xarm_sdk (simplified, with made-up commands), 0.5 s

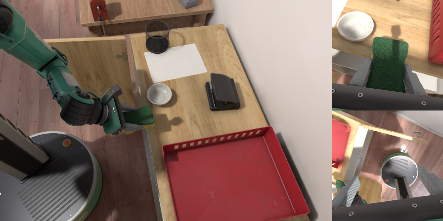R 573 80 1312, 0 0 -100, 0 -100 0, 110. L 350 421 939, 31 63 -71, 90 -44 -1, 57. Camera 653 220 1663, -31 36 -88, 70 71 4
right.set_servo_cartesian([572.7, 80.1, 1311.6, 179.9, 0.1, 0.0])
right.set_gripper_position(850)
left.set_servo_cartesian([349.6, 421.3, 939.2, -179.5, -44.7, 63.5])
left.set_gripper_position(439)

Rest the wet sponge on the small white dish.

right.set_servo_cartesian([572.7, 80.0, 1311.5, 179.9, 0.1, 0.0])
left.set_servo_cartesian([344.7, 508.0, 966.2, -179.2, -45.0, 63.6])
left.set_gripper_position(433)
